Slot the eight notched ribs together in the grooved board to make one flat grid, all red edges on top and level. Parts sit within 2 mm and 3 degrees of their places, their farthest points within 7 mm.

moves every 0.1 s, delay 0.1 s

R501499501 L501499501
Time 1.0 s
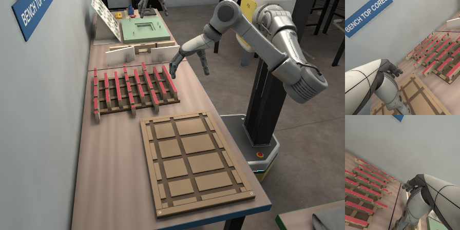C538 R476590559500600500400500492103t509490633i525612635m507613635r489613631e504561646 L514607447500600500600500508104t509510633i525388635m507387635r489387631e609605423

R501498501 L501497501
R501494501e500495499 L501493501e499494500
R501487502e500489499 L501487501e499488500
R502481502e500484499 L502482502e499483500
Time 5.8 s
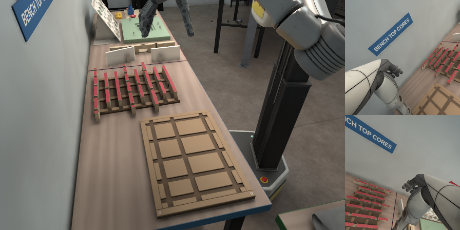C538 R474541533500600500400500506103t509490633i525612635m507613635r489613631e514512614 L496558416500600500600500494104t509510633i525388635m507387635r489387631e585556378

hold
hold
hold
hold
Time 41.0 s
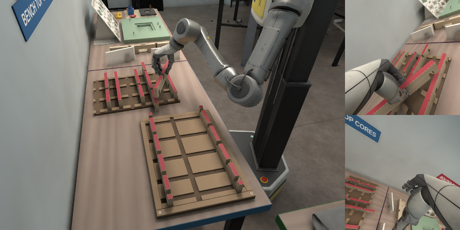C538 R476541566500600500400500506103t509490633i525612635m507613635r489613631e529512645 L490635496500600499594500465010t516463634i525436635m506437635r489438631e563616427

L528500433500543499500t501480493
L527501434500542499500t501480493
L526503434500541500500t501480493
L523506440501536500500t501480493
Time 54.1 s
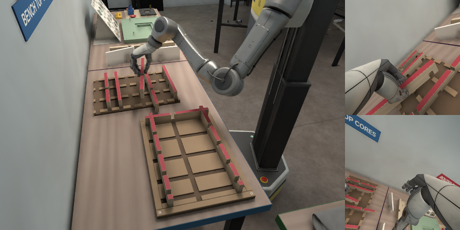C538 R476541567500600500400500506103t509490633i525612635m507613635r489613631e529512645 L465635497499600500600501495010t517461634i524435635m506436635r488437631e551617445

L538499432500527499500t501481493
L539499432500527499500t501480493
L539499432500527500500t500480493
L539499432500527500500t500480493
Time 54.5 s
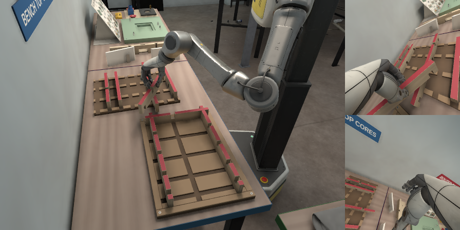C538 R476541566500600500400500506103t509490633i525612635m507613635r489613631e529512645 L481635468500600499590500457010t517461634i524435635m506436635r488437632e570608411

L539499433500527499500t500480493
L539499433500527499500t500480493e537431452
L538499432500527499500t500480493e532432463
L537499432500526500500t500480493e526440474
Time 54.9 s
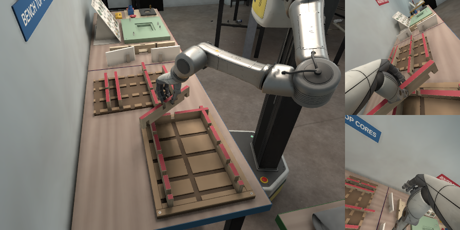C538 R476541566500600500400500506103t509490633i525612635m507613635r489613631e529512645 L498635440499600499565500424010t517461634i524435635m506436635r488437632e591582385

L537498433500526500500t500480493e520455484
L535500438499525499500t500480493r500504498e515474492
L531502445499522499500t500480493
L525506456500517499500t500480493
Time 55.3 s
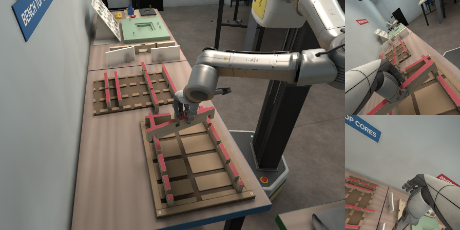C538 R476541566500600500400500506103t509490633i525612635m507613635r489613631e529512645 L513636412498600499533500406010t517461634i524435635m506436635r488438631e601562378

L518509468500513499500t499480492
L512512482499508499500t499480492r501503499
L506511491t499480492
L503508497t499480493
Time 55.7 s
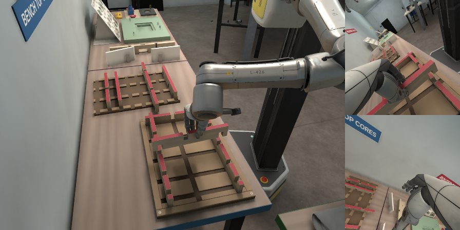C538 R476541566500600500400500506103t509490633i525612635m507613635r489613631e529512645 L519640401499600500517500401010t517461634i524435635m506436635r489438631e603562378

L502504500t499481493
L501501500t499481493
L501500500t499480493
Lt499480493
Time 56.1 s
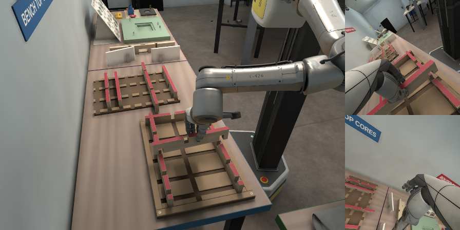C538 R476541566500600500400500506103t509490633i525612635m507613635r489613631e529512645 L519642400499600499517500401010t517462634i524435635m506436635r489437631e603564378

Lt499480493
Lt499480493
Lt499480493
Lt498480493
L501498501t498480493
L501497502t498480493
L501497503t498480493
Lt498480493
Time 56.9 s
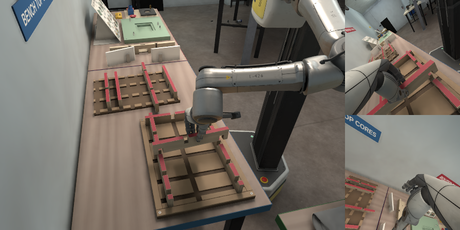C538 R476541566500600500400500506103t509490633i525612635m507613635r489613631e529512645 L519642400499600499517499401010t517462634i524435635m506436635r489437631e603564378

Lt498480492
Lt498480492
Lt498480493
L501498501500501501500t498481493
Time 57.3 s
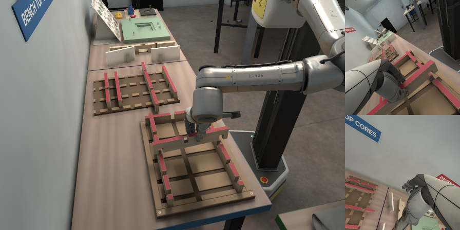C538 R476541566500600500400500506103t509490633i525612635m507613635r489613631e529512645 L519642400499600499517499401010t517461634i524435635m506436635r489437631e603564378

Lt498481493
Lt498480493m500505498
L501498500499501501500t498480493
L501498500499502501500t498480493
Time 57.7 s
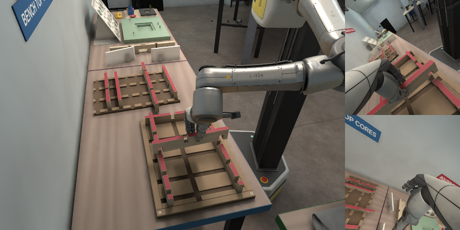C538 R476541566500600500400500506103t509490633i525612635m507613635r489613631e529512645 L519642400498600499516500401010t517462634i524435635m506436635r489437631e603564378

L501499500499503501500t498481493
L501501500499502501500t497481493
L501504500499501501500t497480493
L501507501500501501500t497480493i500510497
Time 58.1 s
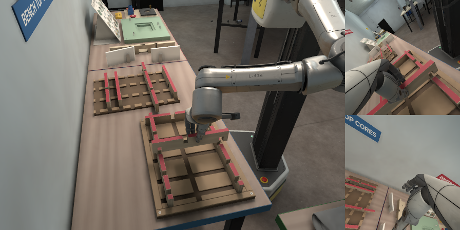C538 R476541566500600500400500506103t509490633i525612635m507613635r489613631e529512645 L519643400497600498513498401010t517462634i524435635m506436635r489437631e603564378

L501509501t497481493
L502510501t497481493
L502511501t497481493
L501512501t497481492
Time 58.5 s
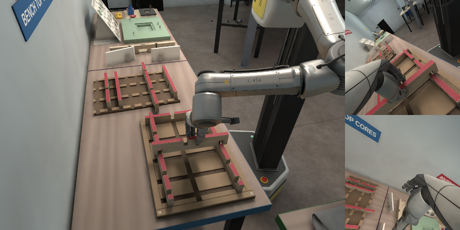C538 R476541566500600500400500506103t509490633i525612635m507613635r489613631e529512645 L519647400496600498512499401010t517462634i526435635m506436635r489437631e602567379

L501511500t497480492
L501506499t497480492
L500505498t497481493
Lt497481493
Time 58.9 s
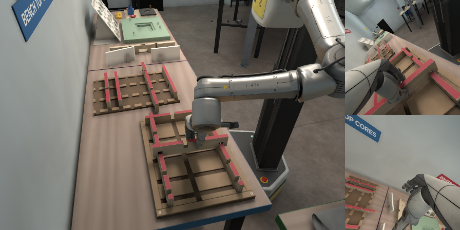C538 R476541566500600500400500506103t509490633i525612635m507613635r489613631e529512645 L519650400496600498512499401010t517461634i526435635m506436635r489437631e602570380

L500502501t497481493i498511496
L499502502t497481493r500504498
L500502504t497481493
L502501504t497481493
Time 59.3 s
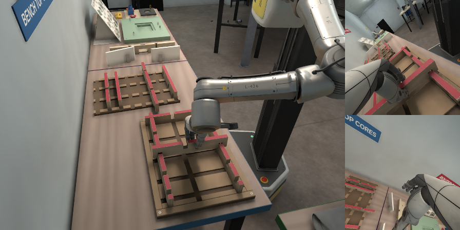C538 R476541566500600500400500506103t509490633i525612635m507613635r489613631e529512645 L519651400497600498512499401010t517462634i526435635m506436635r489437631e601571380

L503501502t497481493
L503501500t497480493i498510497m500504498r500503499
L502502498t497480493
L501502498t497481493
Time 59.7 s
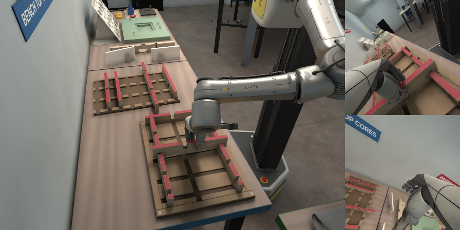C538 R476541566500600500400500506103t509490633i525612635m507613635r489613631e529512645 L519652400496600498512499401010t517462634i525435635m506436635r489437631e602571380

L501504500t497481493i498511496
L501508501t497482493
L501513501t497482493
L502515501t497481493
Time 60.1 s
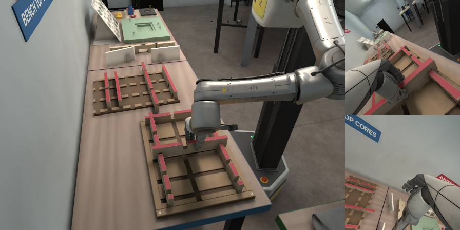C538 R476541566500600500400500506103t509490633i525612635m507613635r489613631e529512645 L519653400496600498512499401010t517462634i525435635m506436635r489437631e601572381

L502513500t497481493
L502509500t497481494
L502506500t497481494
Lt497481493
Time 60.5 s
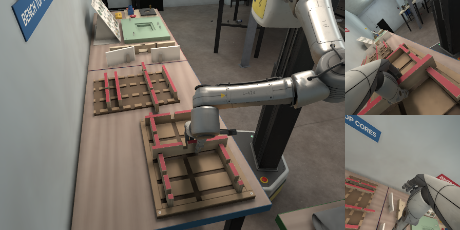C538 R476541566500600500400500506103t509490633i525612635m507613635r489613631e529512645 L519657400496600498512499401010t517462634i525435635m506436635r489437631e601575382

Lt497481493m500504499
Lt497481493
Lt498489496i499506498m500502499r500502499
Lt500499500i500501500m500501500r500501500
L501502500t500501500i500499500m500499500r500499500
L501499500
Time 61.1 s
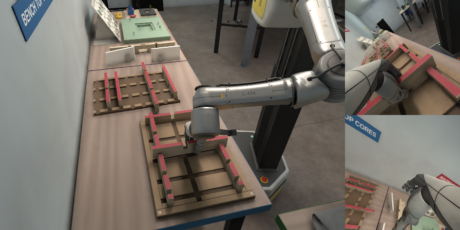C538 R476541566500600500400500506103t509490633i525612635m507613635r489613631e529512645 L519658400496600498512499401011t516462634i524435635m506435635r489437631e601575382

L502494500t500501500i500499500m500499500r500499500
L502487501m500499500r500499500
L501481501t499504500i500496500m500496500r500496500e499486495
L501477501t499506500i500494500m500494500r500492500
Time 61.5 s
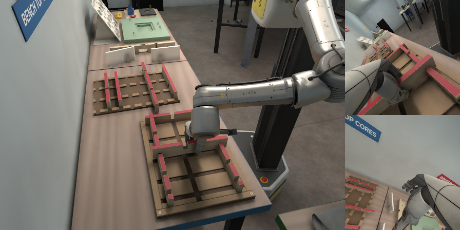C538 R476541566500600500400500506103t509490633i525612635m507613635r489613631e529512645 L519656400496600498512499401014t516464634i525432635m506433635r489435631e601574381

L501476501t499506500i500495500m500496500
L502477501500499499500i500499500m500498500
L501481501
L502488501501498499500
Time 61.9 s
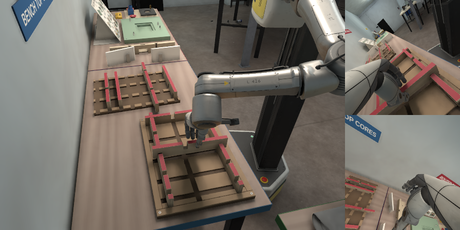C538 R476541566500600500400500506103t509490633i525612635m507613635r489613631e529512645 L519647400496600498512498401025t515470634i525427635m506429635r489428631e602566379

L502494501502498498500
L502498501501498498500
L501499501501498499500
hold
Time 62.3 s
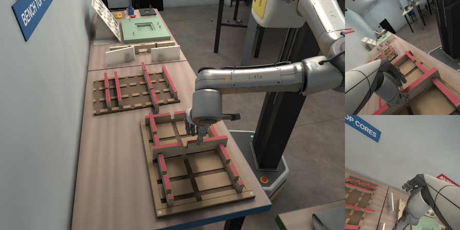C538 R476541566500600500400500506103t509490633i525612635m507613635r489613631e529512645 L519643400499600499515499401026t515470634i525428635m506428635r489427631e602565378

L502499501500499499500
hold
L501499502500500500500
hold
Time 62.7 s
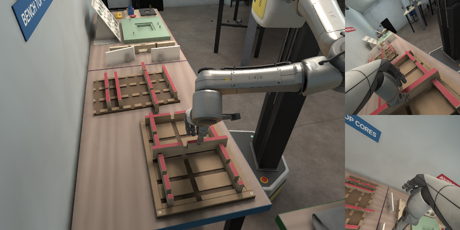C538 R476541566500600500400500506103t509490633i525612635m507613635r489613631e529512645 L520643400500600500517500401026t515470634i525428635m506428635r489427631e602565378

hold
hold
L501500501
L501503501t500498500i500502500m500502500r500502500
L501507501t500497500i500501500m500501500r500503500
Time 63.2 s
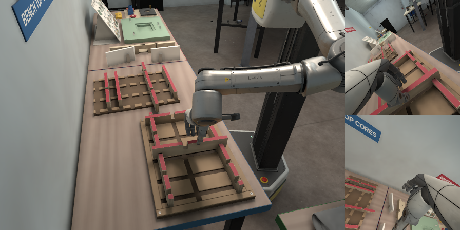C538 R476541566500600500400500506103t509490633i525612635m507613635r489613631e529512645 L520644400500600500517500401026t515470634i525428635m506428635r489427631e602565378

L501510501t501491498i500504499m500502499r500506500
L501511501t500498500i500502500m500502500r500502500
L501510501t500497500i500504500m500504500r500504500
L501507501t500499501r500505500
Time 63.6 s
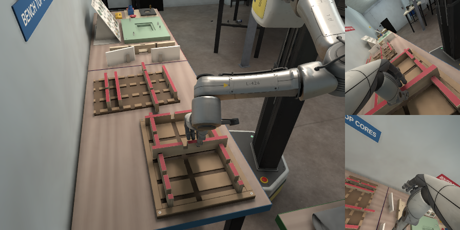C538 R476541566500600500400500506103t509490633i525612635m507613635r489613631e529512645 L520649400500600500517500401018t516465634i525431635m506431635r489432631e602568379

L501503501t500497500i500504500m500505500
L501501501t501497500i500504500m500504500r499505500
Lt500501500i500504500m500504500r499500500
L501500500t500496499i500502500m500500499r500501500
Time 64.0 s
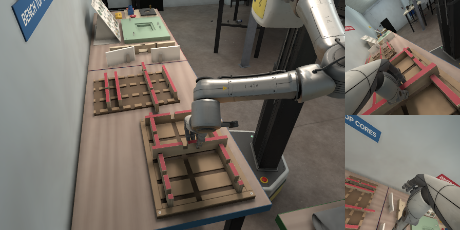C538 R476541566500600500400500506103t509490633i525612635m507613635r489613631e529512645 L519650400500600500517500401012t516464634i525435636m506436635r489437632e601570380

L501500500t501487496i499505498m500502499r500502499
Lt502479493i498509496m500504498r500503499
Lt502479493i498510496m500505498r500504499
Lt502480493i499511496m500506498
Lt502480493
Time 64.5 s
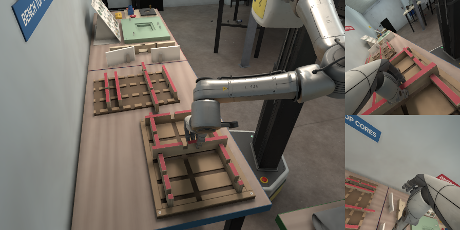C538 R476541566500600500400500506103t509490633i525612635m507613635r489613631e529512645 L519651400500600500517500401010t516462634i525436635m507436635r488437632e601570380

Lt502480493
L501499501t502480493r500505498
L500499501t502480493
L500499500t502480493
L500499499t502480493r500504499
L501500498t502480493
L502500498t502480493
L503500498t501481493
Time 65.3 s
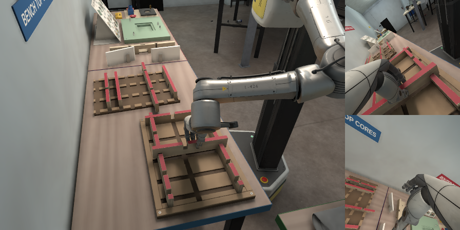C538 R476541566500600500400500506103t509490633i525612635m507613635r489613631e529512645 L519651400500600500517500401010t517462634i525436635m507436635r488437632e601570380

L502501499t501481493r501505498
L502501501t501481493
L501502502t501481493
L500502503t501480493
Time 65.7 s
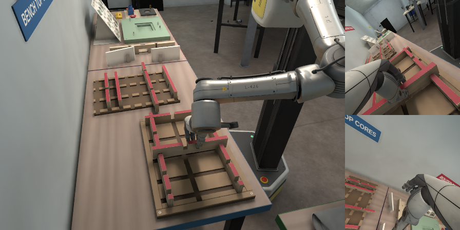C538 R476541566500600500400500506103t509490633i525612635m507613635r489613631e529512645 L519651400500600500517500401010t516462634i525436635m507436635r489437632e601570380

L500502503t502480493
L500503502t502480493r500504499
L500504501t502480493
L501504500t502480493
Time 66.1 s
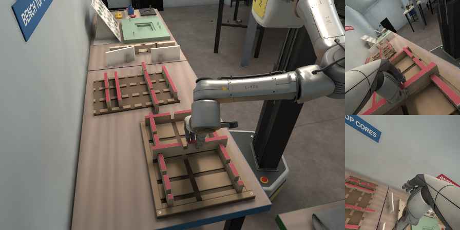C538 R476541566500600500400500506103t509490633i525612635m507613635r489613631e529512645 L519651400500600500517500401010t516463634i525437635m507437635r489438631e601570380

L502505500t502480493
Lt502480493
L501506500t502480493
L501508500t502480493
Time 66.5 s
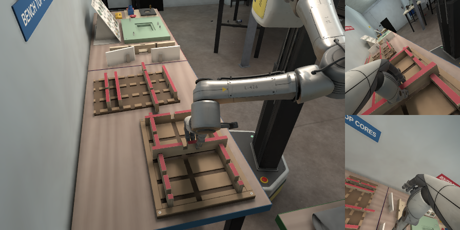C538 R476541566500600500400500506103t509490633i525612635m507613635r489613631e529512645 L519651400500600500517500401009t516462634i525437635m507437635r489437632e601571380

L501510500t502480493
L502510501t502480493
L502510501t502480493
L502510500t502480493
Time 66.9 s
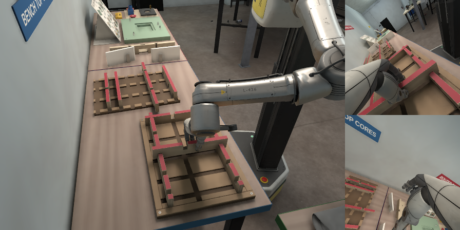C538 R476541566500600500400500506103t509490633i525612635m507613635r489613631e529512645 L519654400500600500517500401009t516462634i525437635m507437635r489437632e601572381

L502510500t502480493
L502509500t502480493
L502508500t502480493
L502507500t502480493
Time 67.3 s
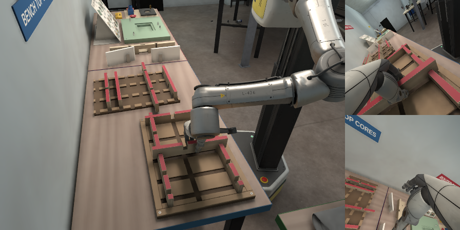C538 R476541566500600500400500506103t509490633i525612635m507613635r489613631e529512645 L519656400500600500517500401009t516462634i525436635m507437635r489437632e600574381

Lt502480493
L502505500t502480493i498510497
Lt502480493
Lt502480493r500505498
Lt502480492
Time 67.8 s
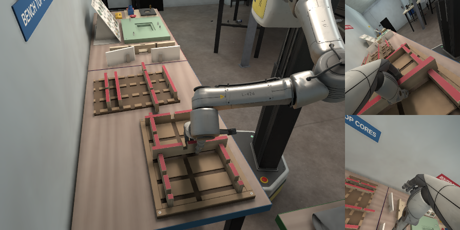C538 R476541566500600500400500506103t509490633i525612635m507613635r489613631e529512645 L519657400500600500517500401010t516462634i524436635m507437635r489437631e600575382

Lt501490497i499505498m500503499r500502499
L502503500t500500501i501500500m500501500r500500501
L502502500t500501500i500499500m500499500r500499500
L502500500
L502495500t500500499i500499500m500499500r500499499
L501488501t500501500i500499500m500499500r500499500
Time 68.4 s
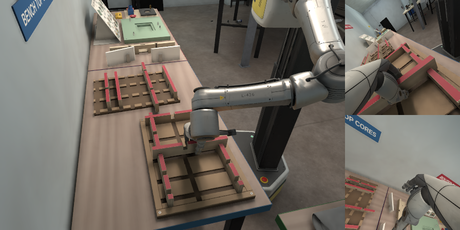C538 R476541566500600500400500506103t509490633i525612635m507613635r489613631e529512645 L519658400500600500517500401013t516464634i525434636m507435635r489436632e600575382

L501481501t499505500i500496500m500495500r500495500
L501478501t499506500i500494500m500494500r500492500
L501477501t501496500i500505500m500505500r500505500
L501477501t501495500i500505500m500505500r500506500e500484495
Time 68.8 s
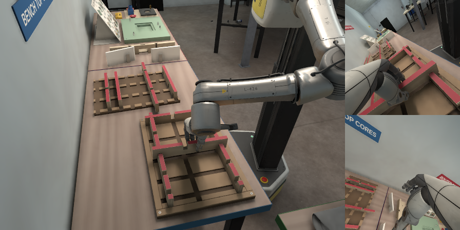C538 R476541566500600500400500506103t509490633i525612635m507613635r489613631e529512645 L519651400500600500517500401022t515468634i525430636m507430635r489431632e601571380

L500481501i500506500m500505500
L499488500t501496500i500505500m500505500r500505499
L497494500500499500500i500506500m500505500r500506500
L495497500500498500500t501497500i500507499m500506499
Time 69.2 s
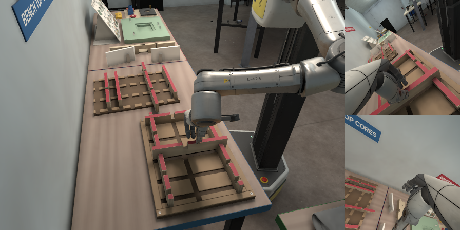C538 R476541566500600500400500506103t509490633i525612635m507613635r489613631e529512645 L519644400500600500517500401010t516463634i525437636m507437636r489437632e602565378

L495499500500498500500t501496500i500507499m500506499r500505500
L495500499i500504500m500505500
L496501499500499500500t501496500
L498501500t501496500
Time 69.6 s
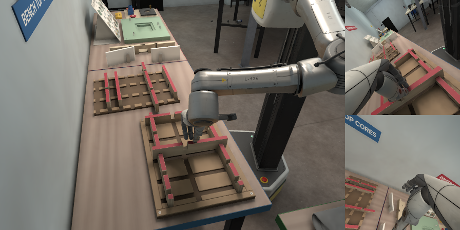C538 R476541566500600500400500506103t509490633i525612635m507613635r489613631e529512645 L516644399500600500519500402000t517458634i525445635m507444635r489444632e600566379

L499500501500499501500t500496499i499504499m499502500
Lt501485494i498510496m499505498
Lt502482493i497511495m499505497
Lt501492498i499505498m500502499
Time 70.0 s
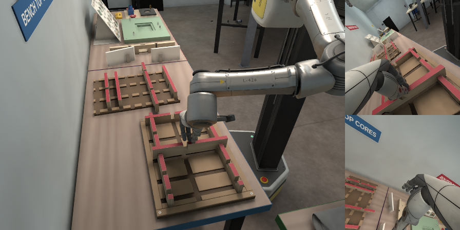C538 R476541566500600500400500506103t509490633i525612635m507613635r489613631e529512645 L515644399500600500521500402000t518455634i525446636m506446635r489445631e600567379

Lt500498500i499502499m500499500
L501500501t500499499i500502499
L501502501t500499499
L502504501
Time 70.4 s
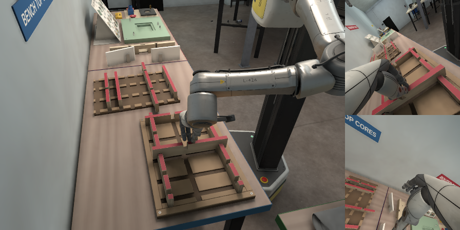C538 R476541566500600500400500506103t509490633i525612635m507613635r489613631e529512645 L515645399500600500520500402000t518455634i525445636m506446635r489445631e600567379

L503504501
L503505501
L501507501
L500509501
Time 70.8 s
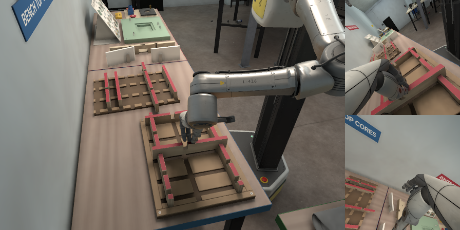C538 R476541566500600500400500506103t509490633i525612635m507613635r489613631e529512645 L515646400499600500520500402000t517456634i525447635m506446635r489445631e600568379

L500510499t502491497i499503499m500502499
L500512498t504481493i498508497m500504498
L501514497i498509497r500502500
L503512498t502483493r499500500
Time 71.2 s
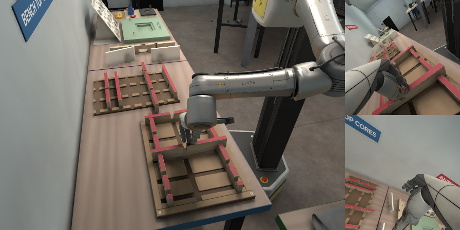C538 R476541567500600500400500506103t509490633i525612635m507613635r489613631e529512645 L515648399500600500520500402000t518454633i526446635m506447634r489445631e598569380

L503506499t501484494
L504504502t502483493i496510495m500504498r500499500
L504505503t502482492
L501505503t502481492i496511495
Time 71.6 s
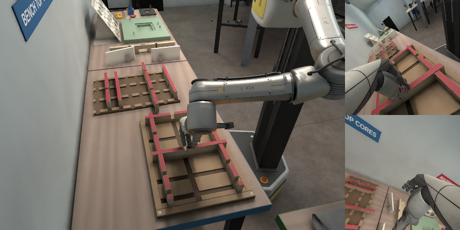C538 R476541566500600500400500506103t509490633i525612635m507613635r489613631e529512645 L515651399499600500520500402000t518454633i526447635m506447634r489445631e599571380

L499507503t502479491m499504498
L499509501t502478491i496512495m499505498
L499510499t502477489i496512494
L499512498t503476489i497513494m500505497
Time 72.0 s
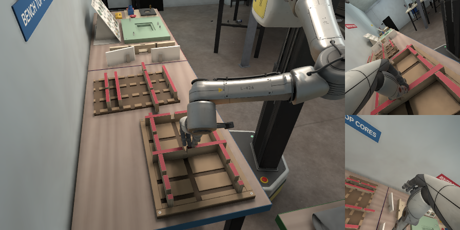C538 R477541566500600500400500506103t509490633i525612635m507613635r489613631e529512645 L515651399500600500520500402000t518454634i524446635m506448634r489445631e598572381

L500514498t503475488i498515493
L502514498t503475488
L505512497t503475488i494511494
L506510497t502476488i493510495
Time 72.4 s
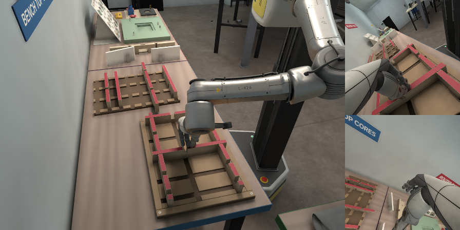C538 R476541567500600500400500506103t509490633i525612635m507613635r489613631e529512645 L514651400499600500520500402000t518453633i528449634m506449634r489445631e597573381

L504507498t502476489
L501505499t503476488i497515493
L500503499t503476489
L502500500t502476488
